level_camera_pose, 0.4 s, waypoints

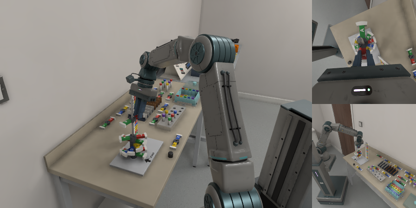R -66 476 826, -22 94 -26, -77 0 64, 14. Base. Camera 1491, 1 46 89, 100 -2 0
R483619456478594474423500564014 B500500500

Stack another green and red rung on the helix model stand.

R483636456478594474423500564000
